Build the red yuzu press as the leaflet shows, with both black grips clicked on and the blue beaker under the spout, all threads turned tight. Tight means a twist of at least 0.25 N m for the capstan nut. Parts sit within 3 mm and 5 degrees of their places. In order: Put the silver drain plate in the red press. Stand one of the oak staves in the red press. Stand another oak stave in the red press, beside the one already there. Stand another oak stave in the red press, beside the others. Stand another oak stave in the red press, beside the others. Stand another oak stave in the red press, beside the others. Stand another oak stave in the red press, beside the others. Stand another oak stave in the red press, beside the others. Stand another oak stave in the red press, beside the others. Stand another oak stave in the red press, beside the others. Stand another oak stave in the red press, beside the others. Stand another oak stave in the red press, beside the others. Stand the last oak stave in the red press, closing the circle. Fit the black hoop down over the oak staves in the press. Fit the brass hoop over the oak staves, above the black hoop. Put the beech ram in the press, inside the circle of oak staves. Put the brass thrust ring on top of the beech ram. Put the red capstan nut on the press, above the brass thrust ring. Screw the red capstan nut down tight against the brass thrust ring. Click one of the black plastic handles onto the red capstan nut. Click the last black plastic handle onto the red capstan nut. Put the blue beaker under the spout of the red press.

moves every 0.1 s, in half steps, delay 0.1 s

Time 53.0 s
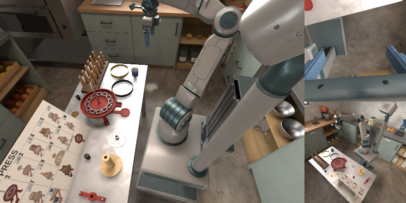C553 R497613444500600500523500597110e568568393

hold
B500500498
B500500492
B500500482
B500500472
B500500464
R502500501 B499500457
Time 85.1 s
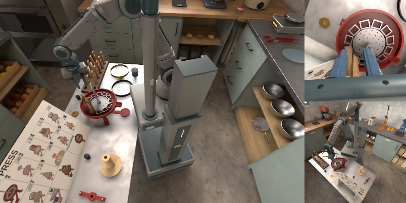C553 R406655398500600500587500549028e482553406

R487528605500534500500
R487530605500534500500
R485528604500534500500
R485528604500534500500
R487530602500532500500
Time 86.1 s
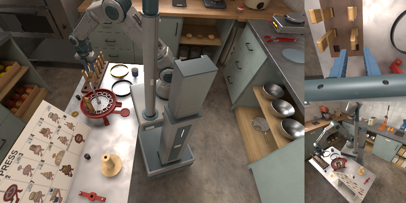C553 R398675450501600499600499493028e464565423

R501528498
hold
hold
hold
hold
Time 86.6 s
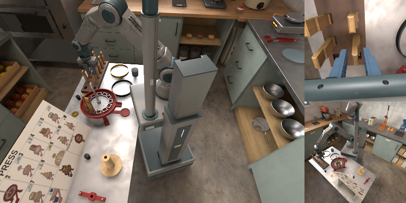C553 R398682451500600499600500492028e461568424

R500500500500500500472
hold
hold
hold
R502496501
R501476498500498500500
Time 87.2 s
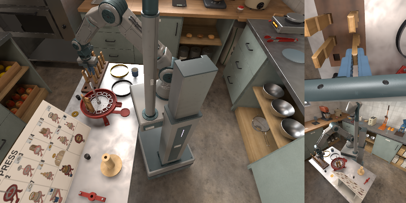C553 R398682451500600499600500492008e461568424

R501454496500490500500
R501454483500462500500
R501466470500436500500
R502474466500420500500
R503474464500416500500
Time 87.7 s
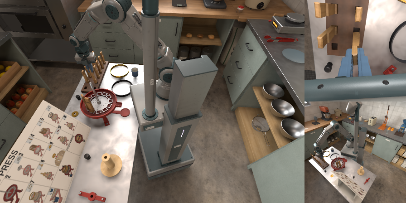C553 R398674448500600499598500518008e466564424

R505476463498416499500
R503476461498416499500
R502478463500416500500
R502476463500416500500
R503476461500414500500e515488497
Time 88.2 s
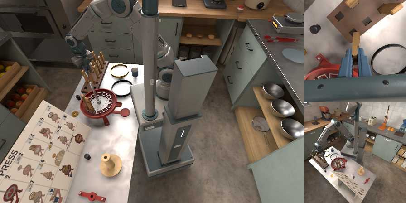C553 R399667438500600499557500582008e472560425

R502478463500414500500
R503478461500416500500
R503478464500416500500
R505476463500414500500
R502476463498414499500
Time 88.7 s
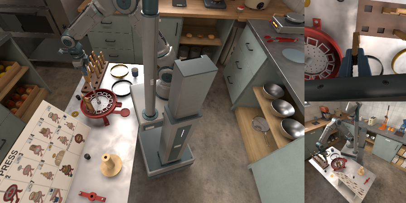C553 R400661428500600500481500598008e476557425

R502476463498416499500
R502478463500416500500
R503476461500414500500
R505476463500414500500
R502476463499416502500
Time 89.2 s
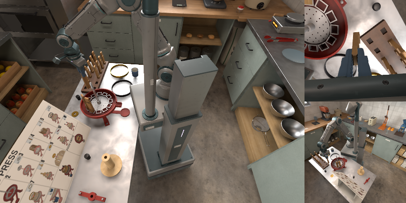C553 R401655418501600500417501555008e479556426

R503478458500418500500
R508480439500426500500
R510484421500438500500
R516492407500464500500
R516506407500486500500e495498465
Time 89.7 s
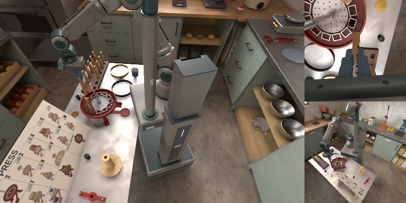C553 R403649403500600500401500488008e480555426

R512524438
R505534471
R501526496
hold
hold
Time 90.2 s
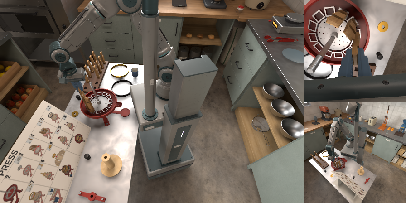C553 R405654389500600500402500482008e477556421

hold
R500516500
R500532500
R500536500
R500530500
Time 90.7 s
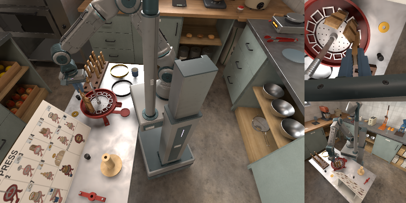C553 R405657389500600500402500482008e476557421

hold
R500506500
hold
hold
R502502501500500500520
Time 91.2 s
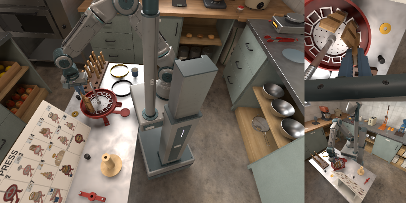C553 R405662389500600500402500482008e474558421

hold
R500500500
hold
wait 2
R500470500
R499446504
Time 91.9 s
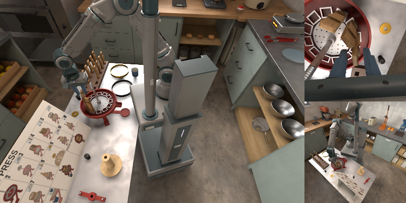C553 R405662389500600500402500482028e474558421

R491450524500504500500
R477474548498506499500
R463504571498508499500
R459524583500510500500
R458534587502512501500
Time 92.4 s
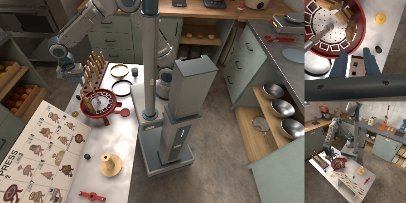C553 R400654398501600499401501486028e476557424

R457536588500512500500
R460536588500510500500
R461536589502510501500
R464534589502512501500
R467534592500512500500
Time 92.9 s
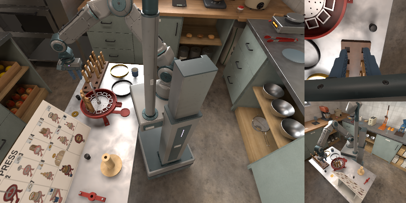C553 R389663422501600499400501496028e467566434

R477536595499510502500
R485536595500510503500
R492542589502510501500
R495548576500508500500
R498550547500504500500
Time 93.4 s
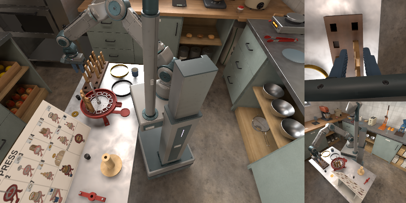C553 R383673447500600499400500506028e462575445

R501542518
R501524498
R500508497
hold
hold
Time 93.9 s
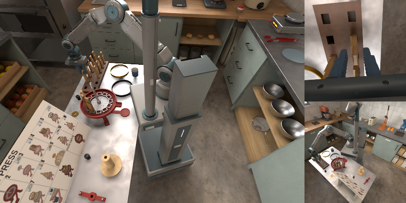C553 R382682453500600499400500508028e459580449

R500500500500500500472
hold
hold
hold
R501486498500502500500
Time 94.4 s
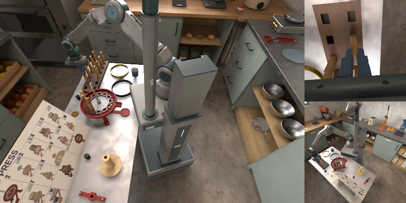C553 R382682453500600499400500508008e459580449

R501462498500506500500
R505450491500526500500
R510460478500558500500
R514474467500580500500
R513478464500588500500e506470448
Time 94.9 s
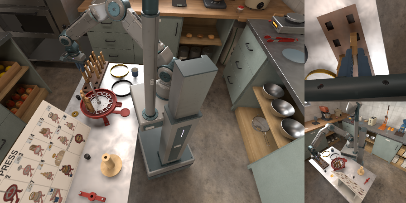C553 R384674450500600499404500529008e462575445

R515480466501588498500
R512480466501588498500
R512480466498590499500
R514480467500590500500
R515480466500590500500
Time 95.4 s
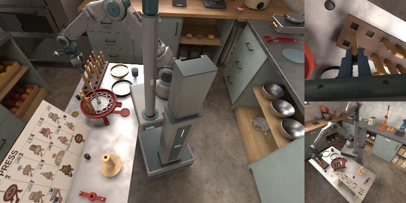C553 R387668440500600499464501593008e464568433

R513480464500590500500
R515480466500590500500
R515480466500588500500
R513480464500588500500
R512478466500590500500
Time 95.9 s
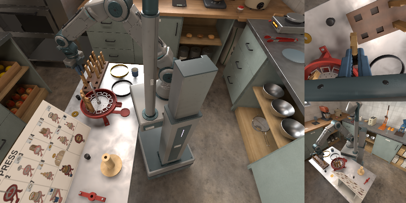C553 R391663431500600499544500590008e467563422

R513480464500590500500
R515480466500590500500
R514480467500590500500
R514480467500590500500
R516480461500588500500
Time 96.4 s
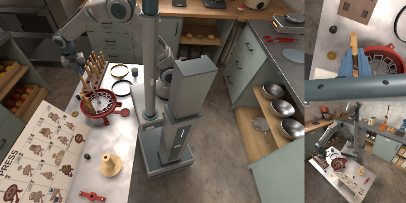C553 R395658421500600500596500527008e472559412

R521480452500588500500
R529484436500572500500
R538490415500544500500
R538496418500520500500
R530502437
